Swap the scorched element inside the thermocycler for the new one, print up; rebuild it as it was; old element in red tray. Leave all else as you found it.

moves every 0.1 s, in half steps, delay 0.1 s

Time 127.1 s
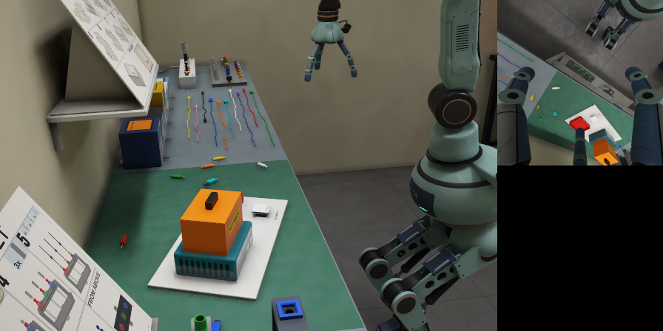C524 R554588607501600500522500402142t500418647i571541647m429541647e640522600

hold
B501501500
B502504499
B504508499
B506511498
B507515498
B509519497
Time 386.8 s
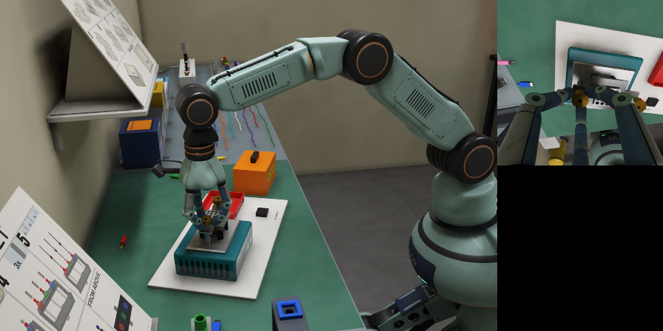C524 R473630469500600500556500583022t500481646i517508646m485511646e554552496

R501476504500498500500t500495500i504503500m496502500
R503458513500496500500t500490500i508506500m491504500
R511462545500494500500t500492500i506505500m492503500
R519476580500494500500t500496500i504504500m495502500
R524490597500494500500m498500500
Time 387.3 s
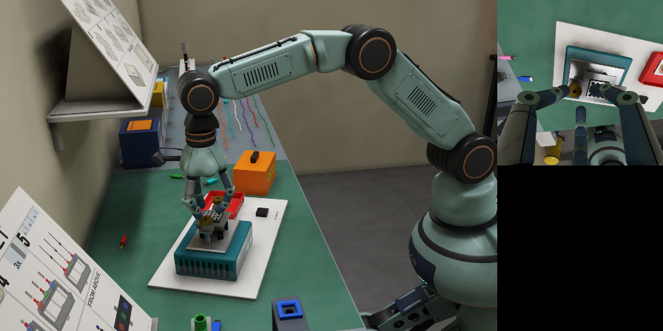C524 R474624474500600500552500585039t500472646i524513646m477515647e557549498

R525500602500492500500
R525504602500492500500
R525504604500492500500
R525504602500492498500
R525506604502492498500
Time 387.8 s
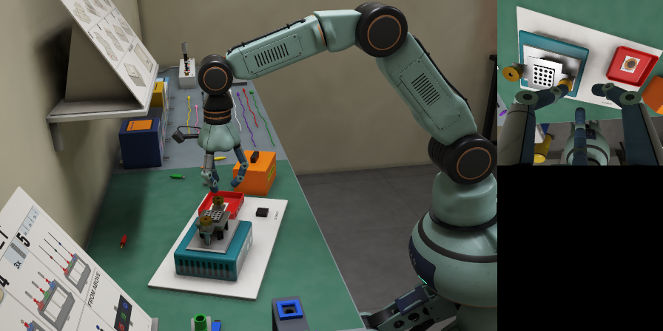C524 R480623501500600499546501589042t500471646i525514646m475515647e565540509

R523510599502490500500
R523510601502490500500
R525510602502490498500
R525512604500490500500
R525512602500490500500t500500501
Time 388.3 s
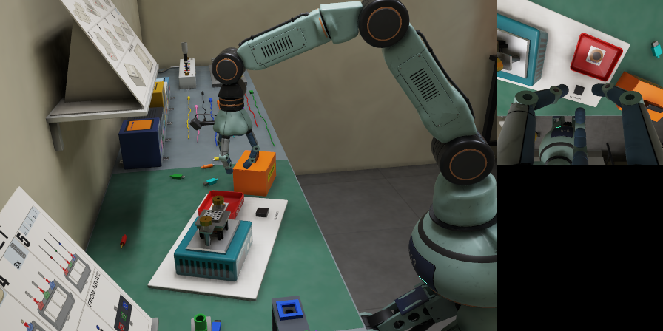C524 R487625530500600500538500592042t500471646i525514646m475515647e569537517

R525510602502490500500
R525510602502490498500
R525512602502490498500
R523512599502490500500
R521510591502492500500
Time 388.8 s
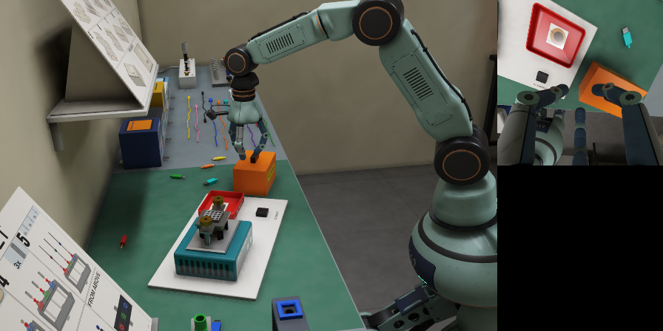C524 R494629558500600499529500596042t500471647i525514646m475515647e569538526

R516512567502494500500
R508514539500496500500
R504512517
R502508509
hold
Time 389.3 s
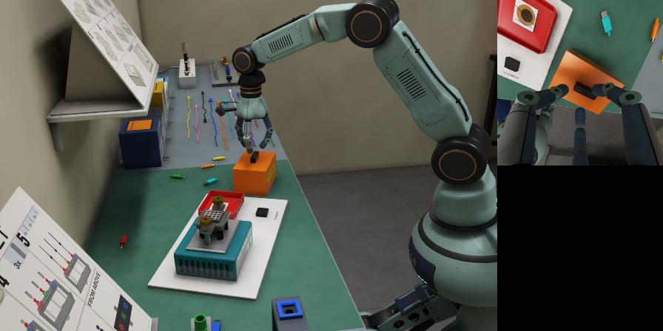C524 R497632574500600499524501597042t500471647i525514646m475515647e568540533

hold
hold
hold
hold
R502522500
R504542499
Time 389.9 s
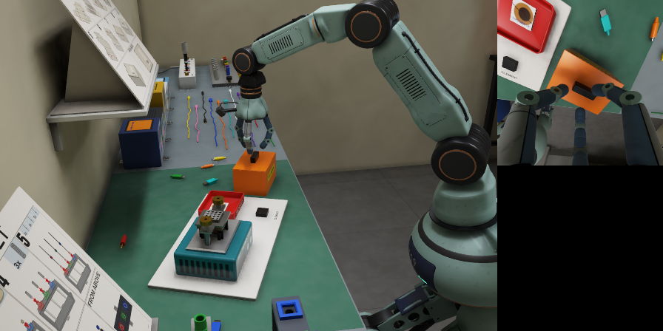C524 R497633574500600500524500597042t500471647i525514646m475515647e568540533

R502542500
R500532500
R500518500
R500506500502500500500
R500500500
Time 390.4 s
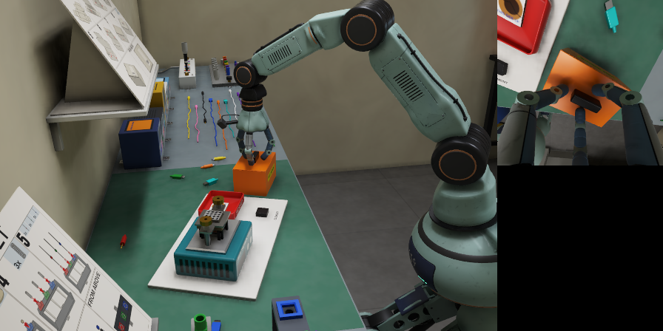C524 R498641574500600500524500597042t500471647i525514646m475515647e566542534

Rt500506500i496498500m504497500
hold
Rt500506500i496498500m504497500
Rt500506500i496498500m505498500
Rt500506500i496498500m505498500
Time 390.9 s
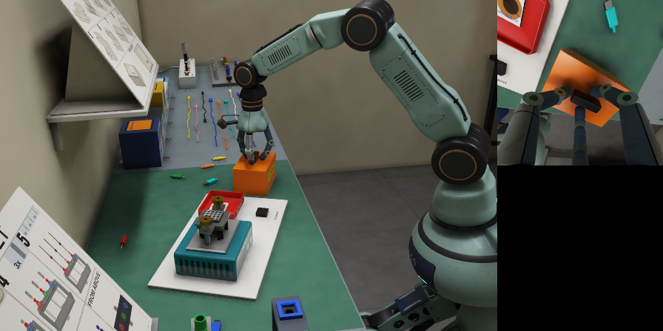C524 R498641574500600500524500597032t500477647i522512646m479512647e566542534

Rt500506500i496498500m505498500
Rt500500499i496498500m505497500
Ri496498500m504497500
Ri496498500m505497500
Rt500499500i496497500m505497500
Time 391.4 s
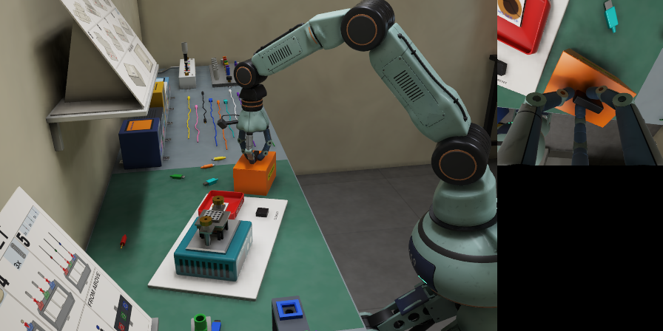C524 R498641574500600500524500597021t500481646i516510647m485509647e566542534

Ri499499500m502499499
Rt500508497i490494495m511494494
Rt500516492i480489487m520489486
Rt500520489i474486481m526486480
R500498500i475487482m525486481
R500486500t500517491i475487483m525487482
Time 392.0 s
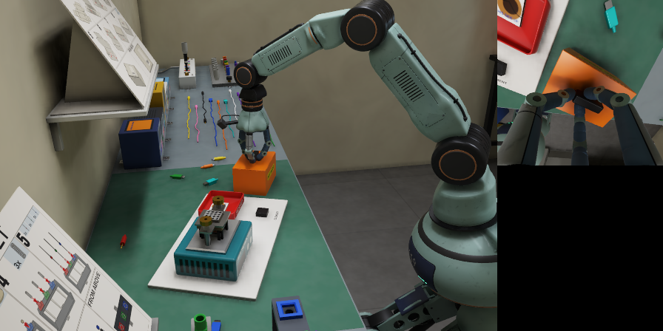C524 R498642574500600500524500597014t500484645i514507646m488506646e566542534

R500476500
R500470500i476488484
R500472500
R500482500
hold
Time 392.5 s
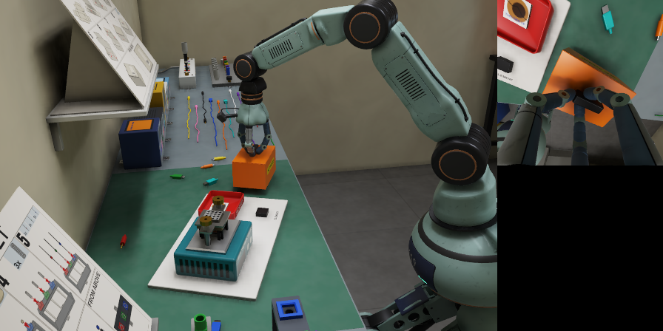C524 R498636574500600500524500597014t500484645i514507645m488506645e567541533

hold
hold
R502478492
R504456480
R508448453500498500500
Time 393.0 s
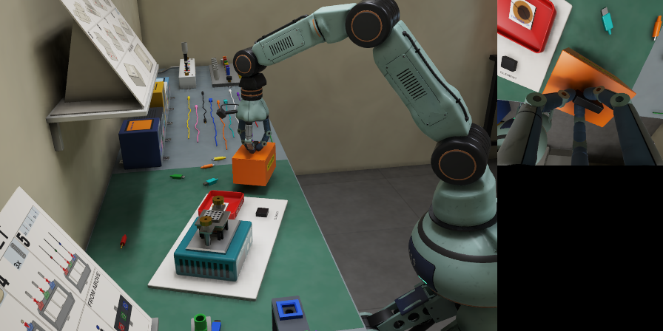C524 R498632573500600500524500597014t500484645i514507645m488506645e568540532

R512452425
R511454410
R508456408i475489484m525488483
R504456407
R500456408
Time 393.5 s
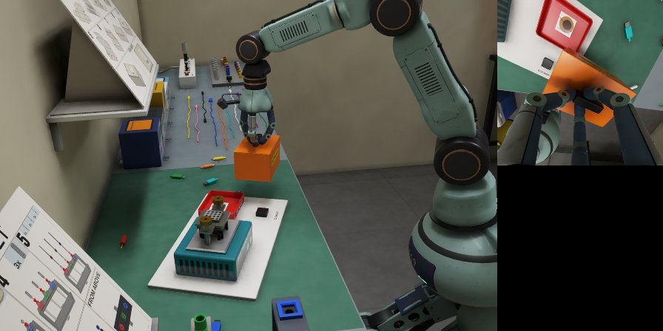C524 R501619551500600501523499597014t500484645i514507645m488506646e578532522

R493456408498498500500
R489456410
R485456407
R482458406
R476464405
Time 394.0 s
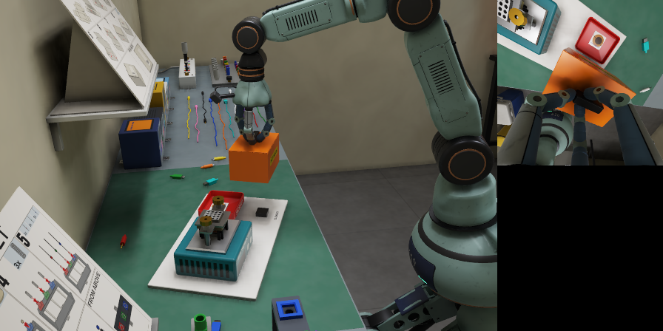C524 R498607526500600501522499597014t500484645i514507645m488506646e583529515

R469474407
R464486404498498500500
R461496406m526489482
R457500405
R456502409
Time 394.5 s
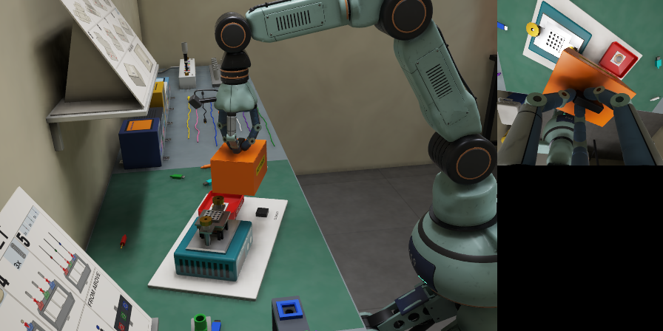C524 R489602499500600501521499598014t500485645i514507646m488506646e576533510

R456504413
R456504419
R466506441
R477508462
R490504481i474489483
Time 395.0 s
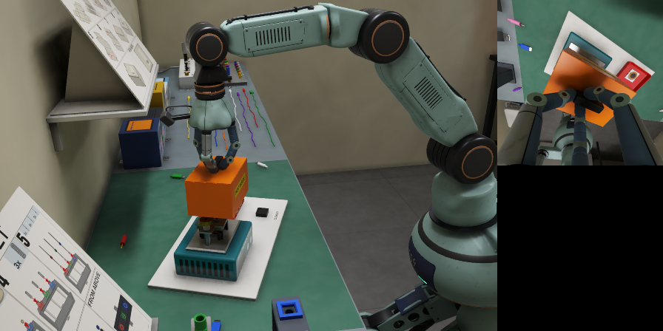C524 R479604479501600500521499598014t500485644i514507646m488507646e563542501

R495502493500498500500
R498500498
hold
hold
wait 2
R492518500502500500500
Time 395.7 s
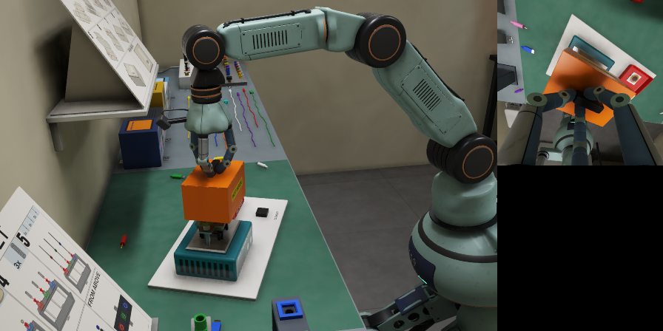C524 R478604477500600500521500598014t500485644i514508646m488507646e561544500

R484540501504500501500
R485558501504502501500
R494564501
R500554500
R500538500
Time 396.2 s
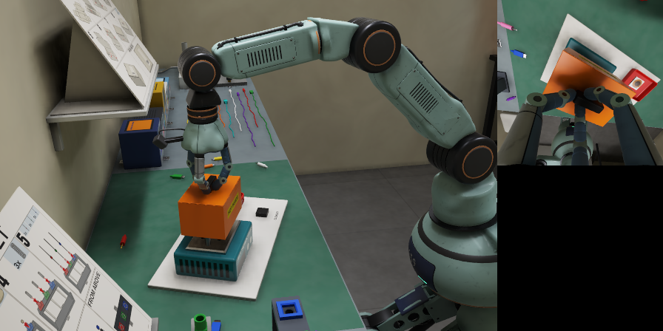C524 R475616477500600503521497598014t500485644i514508646m488507646e558547499

R500524500
R500514500
R500508500
R500506500
R500506500
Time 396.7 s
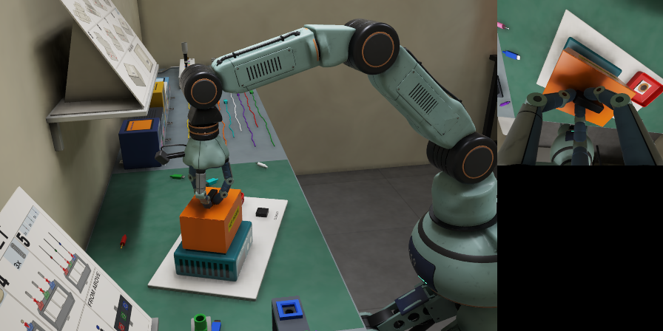C524 R475623477500600503521498598014t500485644i514508646m488507646e558547499

R500506500
hold
Rt500515492i473490483m527489482
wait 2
R502508500
R502514500
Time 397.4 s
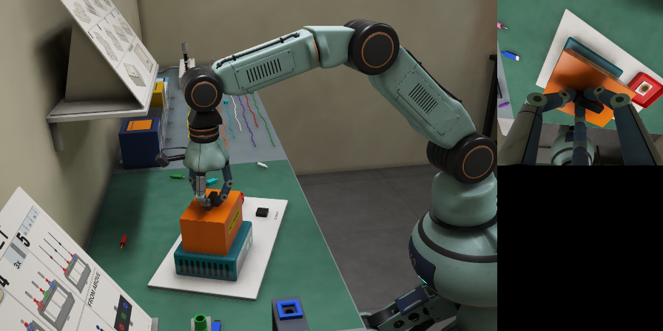C524 R475624477500600503521498598014t500485644i514508646m488507646e558548499

R502520500
R500526500
R500530500t500516492i476487484m524486483
R500534500
R500534500
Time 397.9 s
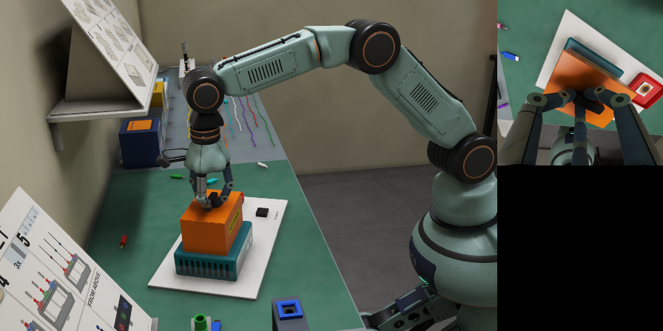C524 R475625477499600502521498598013t500485644i514507645m489506645e558547499

hold
hold
R500522500
R500510500
R500504500
R500500500
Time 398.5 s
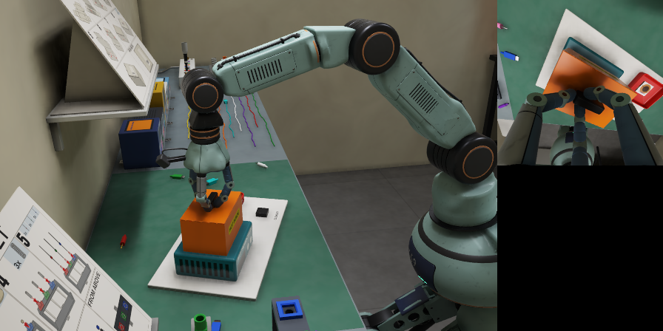C524 R475624477500600502522498598013t500485644i514507645m488506645e558547499

R500496500
R500494500
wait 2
R502498500
R502500500t500513494i481490489m519490488
Rt500504498i493496497m507497497
Rt500499500i501501500m499501500
Rt500497500i502502500m497502500
